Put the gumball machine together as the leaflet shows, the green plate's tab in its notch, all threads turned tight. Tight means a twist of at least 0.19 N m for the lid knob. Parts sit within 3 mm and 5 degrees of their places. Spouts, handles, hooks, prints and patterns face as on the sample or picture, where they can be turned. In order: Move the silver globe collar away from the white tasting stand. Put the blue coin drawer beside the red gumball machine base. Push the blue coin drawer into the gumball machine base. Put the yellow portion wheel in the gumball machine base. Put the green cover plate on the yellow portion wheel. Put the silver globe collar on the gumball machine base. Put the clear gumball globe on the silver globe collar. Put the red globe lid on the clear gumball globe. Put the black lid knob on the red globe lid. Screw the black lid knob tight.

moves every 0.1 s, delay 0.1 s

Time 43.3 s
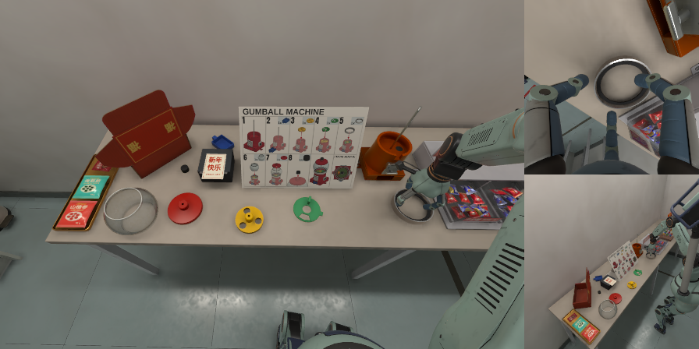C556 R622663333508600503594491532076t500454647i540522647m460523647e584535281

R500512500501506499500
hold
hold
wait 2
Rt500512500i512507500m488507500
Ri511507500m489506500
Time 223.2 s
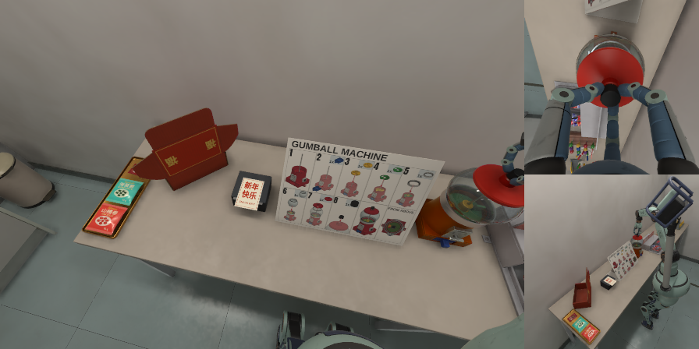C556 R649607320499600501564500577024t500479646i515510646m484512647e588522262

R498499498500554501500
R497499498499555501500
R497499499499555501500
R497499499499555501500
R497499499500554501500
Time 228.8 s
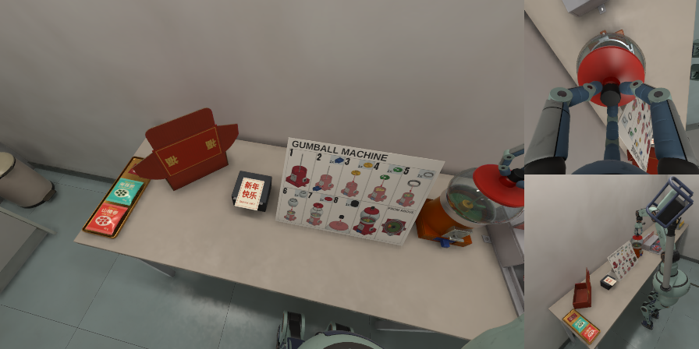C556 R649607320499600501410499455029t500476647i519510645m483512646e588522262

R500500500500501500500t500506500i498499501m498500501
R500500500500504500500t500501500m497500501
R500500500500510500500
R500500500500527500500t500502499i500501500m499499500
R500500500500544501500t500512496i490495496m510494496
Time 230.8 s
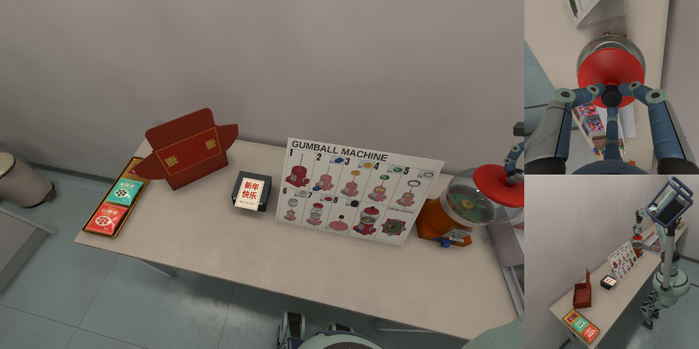C556 R649607320499600501586500552023t500481646i516510645m484511645e588522262

R499499498499554501500
R499499498500553501500
R499499499500554500500t500526485m529480478
R499499499499554500500
R498499499500553501500
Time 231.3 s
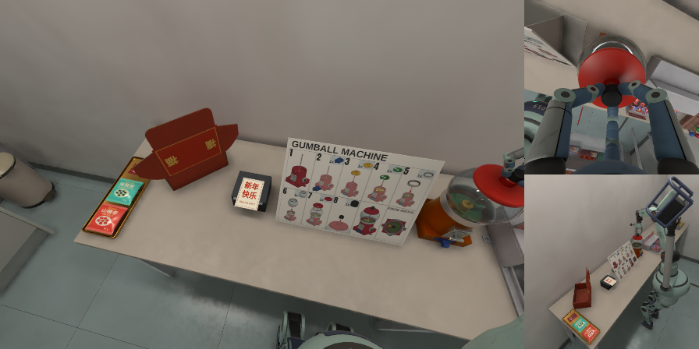C556 R649607320499600501588501453023t500481646i517509645m484511645e588522262

R499499499500555501500
R499499499499554501500i467484476m527479479
R499499499499554501500
R499499499500554500500
R499499499500554500500i466484476
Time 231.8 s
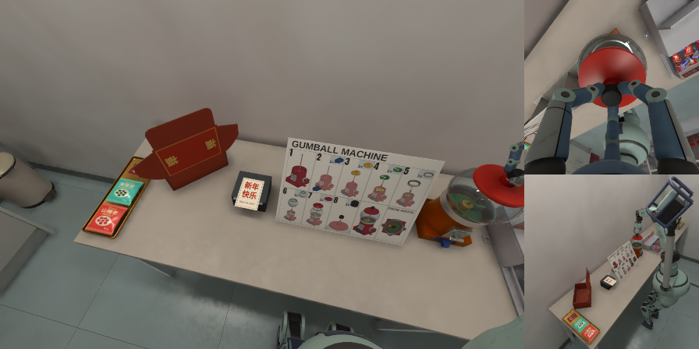C556 R649607320499600501507501400023t500481646i518508645m485511645e588522262

R499499499499551501500
R499499499499532501500
R499499499500511500500i465486475m526479479
R500500499500499500500
Ri465487476m525478479
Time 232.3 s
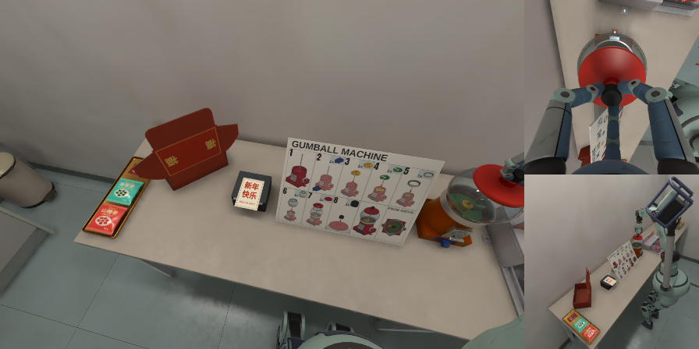C556 R649607320499600501442500419023t500480646i518507645m486512645e588522262

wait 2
Rt501527484i465487475m525477479
Rt501524487i469488479m523480482
R500500500500499500500t500510496i486495494m510491495
R500500500500497500500t500499500i501500500m500501500
R500501500500495500500t500497500i502501500m498501500
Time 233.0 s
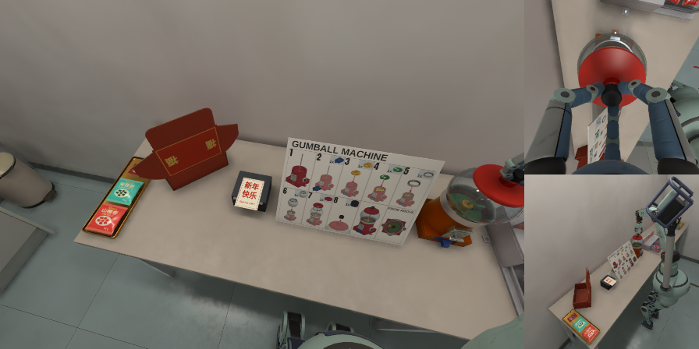C556 R649607320499600501445500416024t500480646i518508646m485512645e588522263

R500501500500494500500i502501500
R500501500500491500500
R500500500500486500500
R500500500500472500500
R500500500501457500500
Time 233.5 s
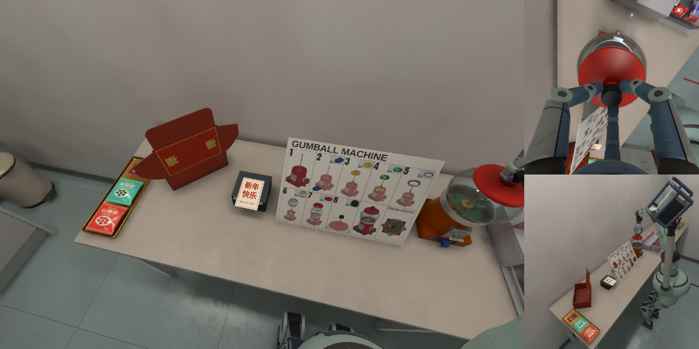C556 R649607320499600501464500407029t500477646i521509646m483513645e588522263

R500500500501449500500
R500500500500447500500
R500500500500446499500
R500500500501447499500
R500500500501448500500
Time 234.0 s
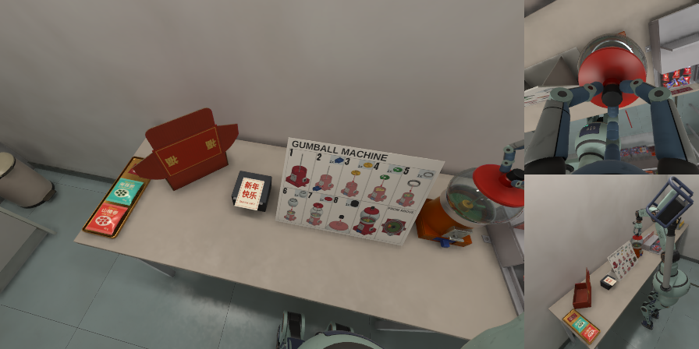C556 R649607320499600501556501417029t500477646i521510646m483513645e588522263

R500500500500448500500
R500500501500447500500m500501500
R500500501501448500500
R500500500501447500500
R500500500500447499500
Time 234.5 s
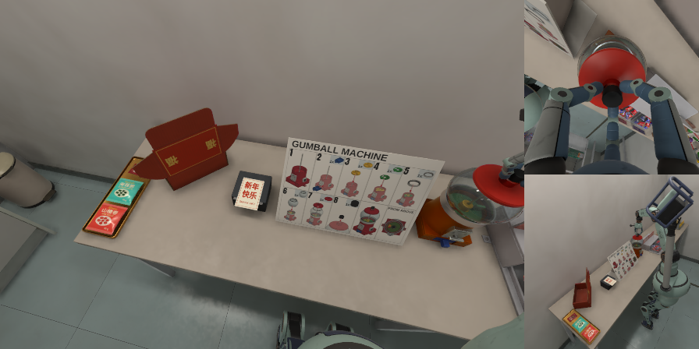C556 R649607320498600501600501502030t500477646i521510646m482514646e588522263

R500500500500447499500m502499499
R500500500500448500500
R500500500500465500500
R500500500500486500500
hold
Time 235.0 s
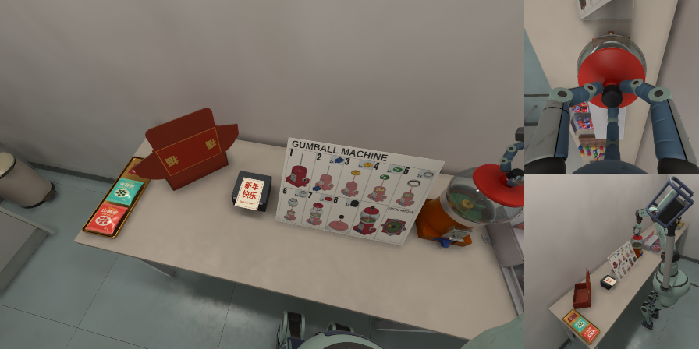C556 R649607320499600501568500574030t500477646i521510646m482513645e588522263

hold
R500500500500504500500t500502501i497501501m497499501
R500500500500510500500t500504500i496500500
R500500500500525500500t500504500i496500500m497500501
R500500500500540500500t500505500i499501500m498500501
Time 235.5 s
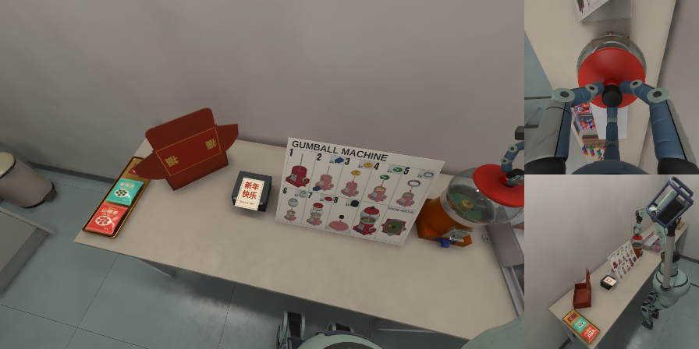C556 R649607320499600501575501566029t500479647i519510647m480512646e588522263

R500500500500547500500t500505498i493497497m506496498
R500500500500549501500t500515492i479489488m520488490
R501500500500549501500t500524485i467483477m530482479
R501500500500549500500m528482480
R501499500499549500500t500519490i470492484m519483487
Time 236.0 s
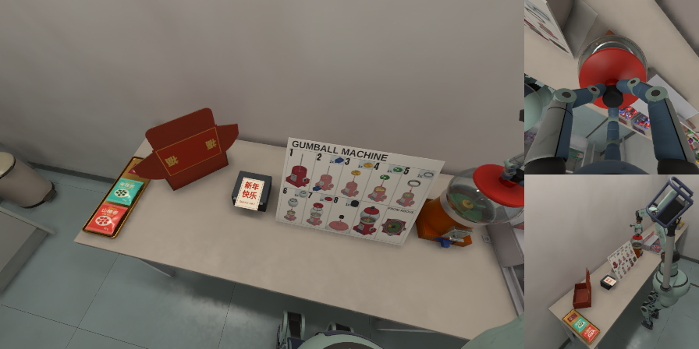C556 R649607320498600501599502483023t500482645i521504645m486514644e588522263

R500500500500498500500t500521488i466494481m519478485
Ri466499481m517473484
hold
Ri468497481m520474482
hold
Rt501522487i466496479m522472479
R500500497500504500500t501524486i464495477m525470477
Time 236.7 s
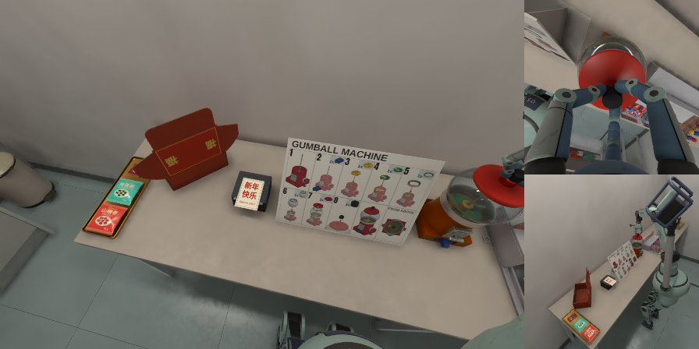C556 R649607320499600501597501476023t500483645i518504645m484515645e588522262

R500500497500511500500i463496477
R499500497500515501500t501524485i463497477m524469476
R499500497500516501500t501524485i463498477
R500500497499511501500t501524485i462499477m522466476
R500500497500505500500
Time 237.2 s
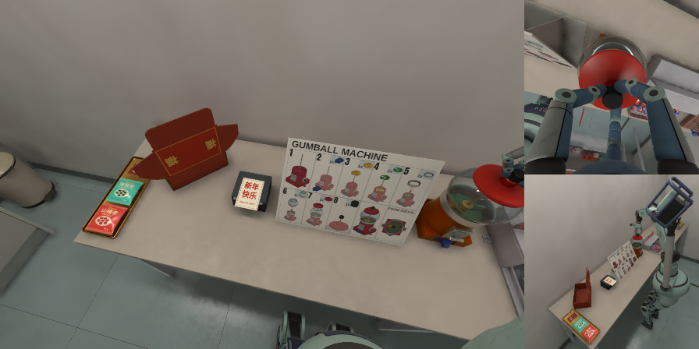C556 R649607320499600501591502458023t500483645i518503645m485517645e588522262

R499500497500502500500t501524486i462501478m521464476
hold
Rt501524486i462502478m520463476
R500499499500500500500t501524486i462503478m520462475
Rt501524486
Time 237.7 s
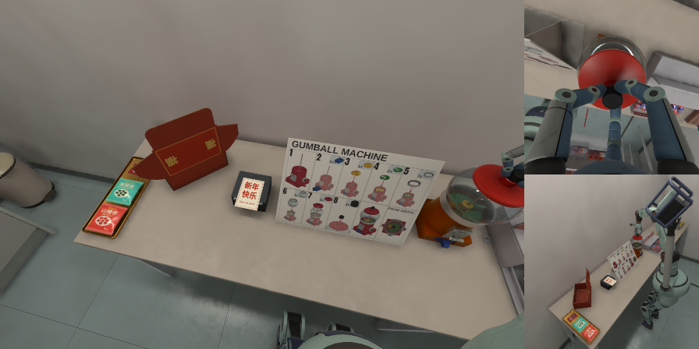C556 R649607320499600501589501455022t500483645i518503645m485516645e588522262

Rt501524485i463503478m521462474
Rt501524485
Rt501524485i468495479m526468474
R497500496t501524486i470493481m528470475
Rt501524486i471492481
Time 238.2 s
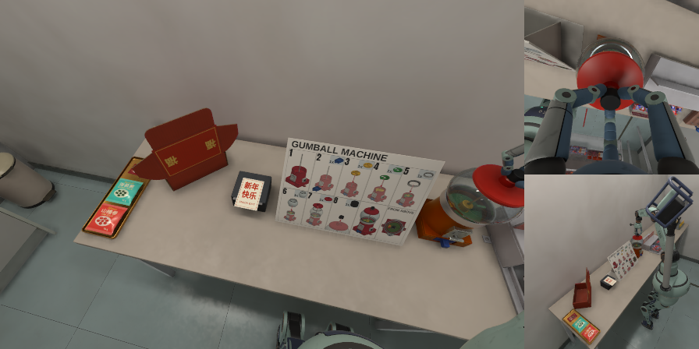C556 R649607321500600501590501456023t500483645i511512644m477510646e588523263

Rt501517491i479493488m522478484
R497500495500503501500t500505498i493498497m507493497
R497500494500505501500t500499500i501501500m499501500
R497500494t500497500i502502500m497501500
Rt500494499i504504499m494502500
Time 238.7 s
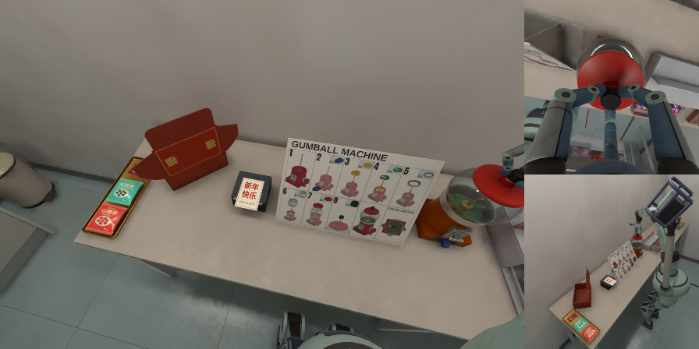C556 R649607320499600501588501453026t500481646i513512645m477511646e588522262

R499500497t500479500i517509500m485510501
R500497499t500468501i530515499m477516501
R500485500500499500500t500468501i536517499m476517500
R499472499500497500500i522510500m485511499
R494460493i509503500m493505499
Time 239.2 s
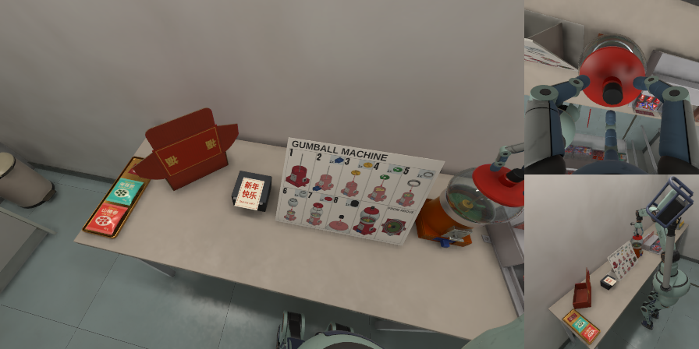C556 R649604320499600501588502452083t500451647i542526646m457524647e588521262

R488454487i500499501
R480459479
R476468474
R479478477
R486487484
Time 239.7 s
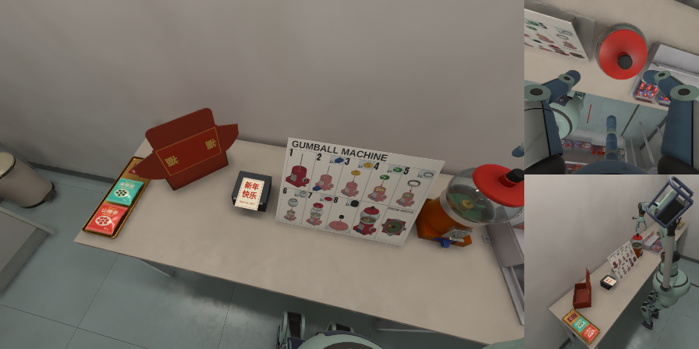C556 R641583311499600501589501454100t500442646i550529646m450529646e578513252

R493494492
hold
hold
hold
hold
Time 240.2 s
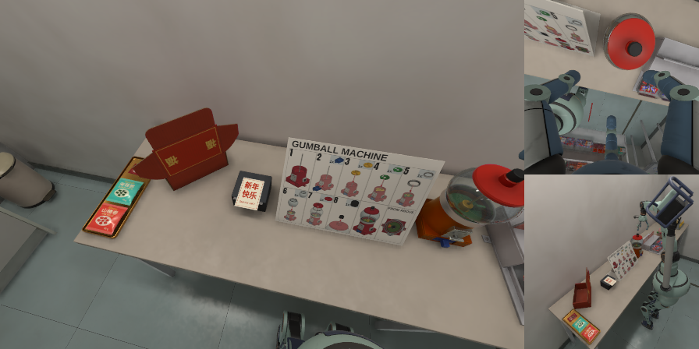C556 R637580307499600501589502454100t500442646i550529647m450529646e573510248

hold
hold
hold
hold
hold
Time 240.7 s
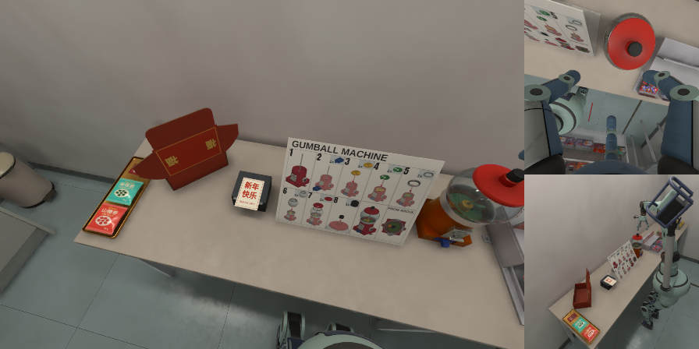C556 R637580307499600501589502454100t500442646i550529647m450529646e574510249

hold
hold
hold
hold
hold
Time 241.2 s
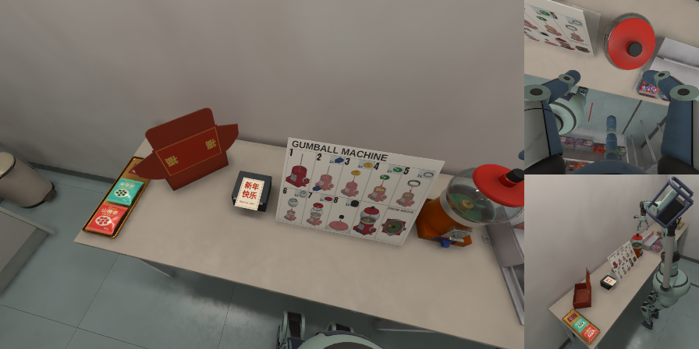C556 R637580307499600501589502454100t500442646i550529647m450529646e574510249

done
